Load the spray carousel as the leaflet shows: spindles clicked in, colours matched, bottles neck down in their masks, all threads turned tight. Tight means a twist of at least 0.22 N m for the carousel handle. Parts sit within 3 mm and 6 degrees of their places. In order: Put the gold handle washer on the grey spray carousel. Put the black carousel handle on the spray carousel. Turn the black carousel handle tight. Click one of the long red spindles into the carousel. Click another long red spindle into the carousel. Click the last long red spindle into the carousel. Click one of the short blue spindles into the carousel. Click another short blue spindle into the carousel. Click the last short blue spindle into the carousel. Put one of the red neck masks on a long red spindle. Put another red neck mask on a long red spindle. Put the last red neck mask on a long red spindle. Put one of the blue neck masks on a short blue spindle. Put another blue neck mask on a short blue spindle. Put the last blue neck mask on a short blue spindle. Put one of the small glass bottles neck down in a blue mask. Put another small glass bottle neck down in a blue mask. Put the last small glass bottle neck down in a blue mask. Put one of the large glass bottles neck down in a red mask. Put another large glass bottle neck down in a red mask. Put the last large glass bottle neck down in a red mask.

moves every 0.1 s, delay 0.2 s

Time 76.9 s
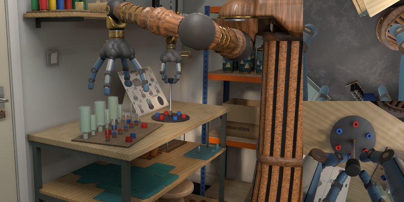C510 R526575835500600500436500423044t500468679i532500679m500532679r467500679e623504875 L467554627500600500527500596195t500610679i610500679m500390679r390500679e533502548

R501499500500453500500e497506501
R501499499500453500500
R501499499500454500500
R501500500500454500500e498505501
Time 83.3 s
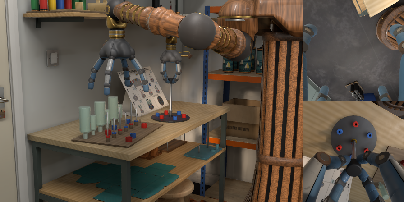C510 R526575836500600500420500440026t500477679i524498679m501523679r478502678e623504875 L467554627500600500527500596195t500610679i610500679m500390679r390500679e533502548

R501499499500502500500
Ri476511486r524490486
hold
R501498499t500513493i485507492m496483491r515496492
R501494499t500502499i497501499m499497499r503499499
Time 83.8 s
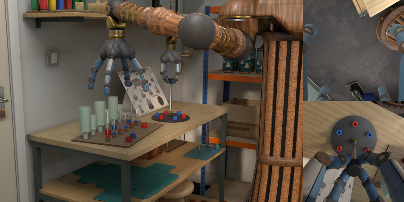C510 R526575835500600500419500441027t500477679i524499679m501523679r478502679e623504875 L467554627500600500527500596195t500610679i610500679m500390679r390500679e533502548

R501488499t500499500i501500500m500501500r499500500
R500480499t500499500i501500500m500501500r499500500
R499475496t500499499i501499499m500502499r499500499e494483498
R494476491t500498499i502499499m500502499r498500499
R488481484t500493500i507500500m500508500r492499500
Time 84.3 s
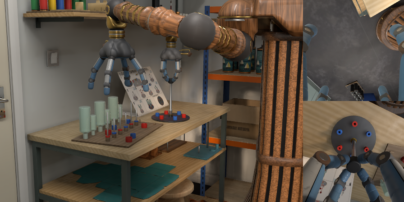C510 R526570835500600500418500442030t500475679i526499679m501525679r476502679e623499875 L467554627500600500527500596195t500610679i610500679m500390679r390500679e533501548

R481490476500499500500t500491500i509501500m499510500r489499500
R476498469e460494499
R472505464500499500500t500496500e452496497
R471509462500498500500e448501495
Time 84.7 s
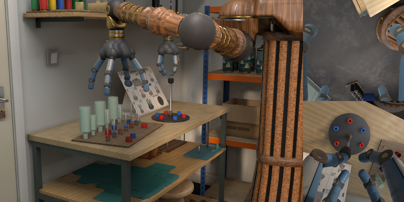C510 R519563827500600500419500442046t500467679i533499678m500532679r468501678e610495874 L467554627500600500527500596195t500610679i610500679m500390679r390500679e533502548

R471512461r499499500e447506493
R471513461500498501500e449506491
R471513462499498501500e450506488
R471513462499498501500e451507486
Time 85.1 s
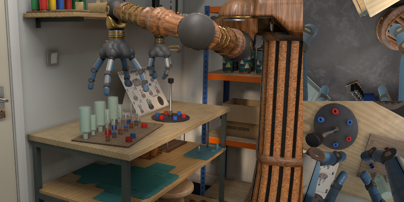C510 R506568810500600501420501440051t500465679i535500678m500535679r465500678e587496871 L467554627500600500527500596195t500610679i610500679m500390679r390500679e533501548

R470514462500498501500e450508483
R470515462500498501500e452508481
R471515463500498501500
R471514463499498501500
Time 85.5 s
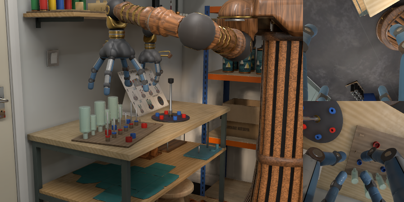C510 R493574793500600501422501438051t500465679i535500678m500536679r465500678e566498863 L467554627500600500527500596195t500610679i610500679m500390679r390500679e533501548

R471514463499498501500e457512475
R473514465e460510474
R477512470500499501500e467508476
R482509476500499501500
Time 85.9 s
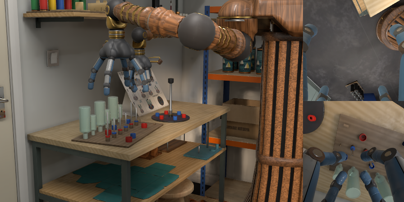C510 R479581776501600500424501435051t500465679i535500678m500536679r465500678e547503852 L467554627500600500527500596195t500610679i610500679m500390679r390500679e533501548

R488505484
R494503492499499501500
R498501498
hold
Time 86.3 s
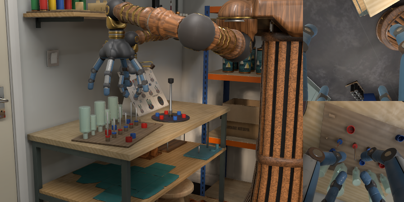C510 R472585767501600501424501435051t500465679i535500678m500536679r465500678e539505846 L467554626500600500527500596195t500610679i610500679m500390679r390500679e533502548

hold
hold
R501503500t500504500i496500500m500496500r504500500
R501507501t500505500
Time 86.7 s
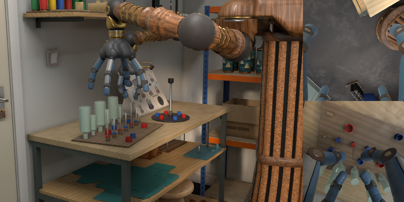C510 R471585766500600500425500434051t500465679i535500678m500536679r465500678e539505846 L467554627500600500527500596195t500610679i610500679m500390679r390500679e533502548

R502512501i496500500m500496500r504500500
R502517501t500505500i496500500m500495500r504500500
R502519501500499501500t500505500i496500500r504500500e498509499
R501517501i496500500m500495500r504500500
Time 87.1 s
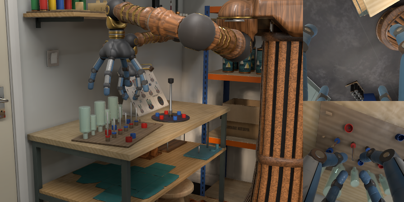C510 R471589766500600500425500434042t500469679i532500679m500532679r468500679e539509846 L467554627500600500527500596195t500610679i610500679m500390679r390500679e533502548

R502513501t500505500i496500500m500495500r504500500
R502508501500500500500t500505500i496500500m500495500r504500500
Rt500505500i495500500m500495500r505500500
Rt500505500i495500500m500495500r505500500
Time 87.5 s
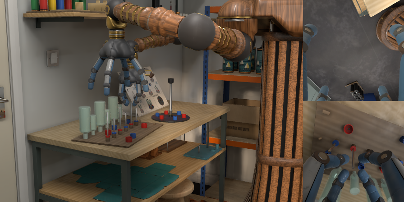C510 R471596766500600500425500433031t500475679i527500679m500526679r473500679e538512846 L467554627500600500527500596195t500610679i610500679m500390679r390500679e533502548

Rt500505500i495500500m500495500r505500500
Rt500505500i495500500m500495500r505500500
Rt500505500i495500500m500495500r505500500
Rt500505500i495500500m500494500r505500500
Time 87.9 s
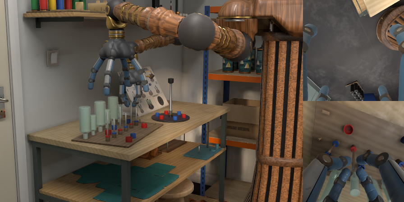C510 R471597766500600500425500433019t500482679i521500679m500520679r478500679e538512846 L467554627500600500527500596195t500610679i610500679m500390679r390500679e533502548

Rt500505500i495500500m500494500r505500500
Rt500505500i495500500m500494500r505500500
Rt500505500i494500500m500494500r506500500
Rt500502500i494500500r506500500
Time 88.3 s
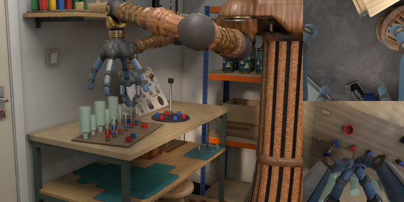C510 R471597766500600500425500433006t500488679i516500679m500514680r484500679e538512846 L467554627500600500527500596195t500610679i610500679m500390679r390500679e533502548

Rt500500499i493500499m500499498r507500499
Ri492500499m500499498r508500499
Rt500508496i491500495m500489494r508500495
Rt500513494i485500490m500481491r515500490
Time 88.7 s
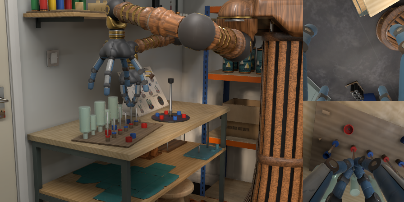C510 R471596766500600500425500433004t500488680i512500681m500513680r488500680e538511846 L467554627500600500527500596195t500610679i610500679m500390679r390500679e533502548

Rt500516491i479500485m500477487r521500485
Ri480500486r520500486
hold
R501495500t500514492r519500487
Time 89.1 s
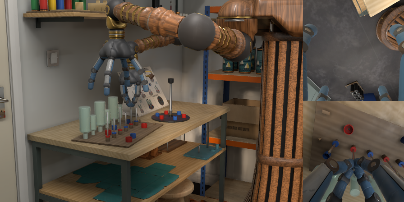C510 R471597766500600500425500433001t500491679i510500679m500511680r490500679e538512846 L467554627500600500527500596195t500610679i610500679m500390679r390500679e533502548

R501490501
R503484502
R506478504
R513476510499499499500e512488510
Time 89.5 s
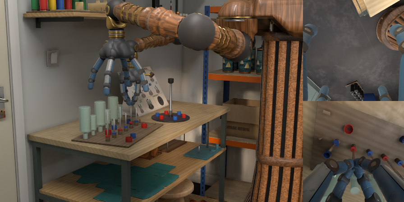C510 R472593767500600500425500433001t500490679i510500679m500511680r489500679e539510846 L467554627500600500527500596195t500610679i610500679m500390679r390500679e533502548

R521477517498499499500e520488516
R528482526498499499500e530493523
R532487533497498499500e537498526
R529491540498498499500e541497526
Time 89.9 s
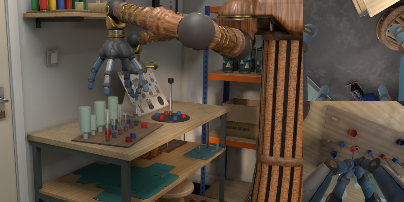C510 R480584773500600498426499433001t500491679i510500679m500511680r489500679e548505854 L467554627500600500527500596195t500610679i610500679m500390679r390500679e533501548

R525494545499498499500e540499523
R520496549499498499500e542502522
R516497552500498500500e541501519
R514499553e539501516
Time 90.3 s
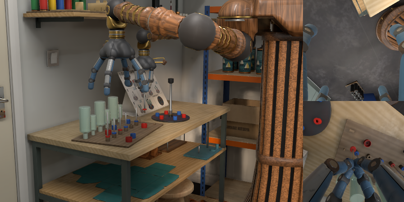C510 R490580792501600495428497430001t500491679i510500679m500511680r489500679e568504865 L467554627500600500527500596195t500610679i610500679m500390679r390500679e533501548

R513498553501499500500e536502513
R513498553501499500500e535502511
R513498553500499500500e534500509
R512498553500499500500e531500507
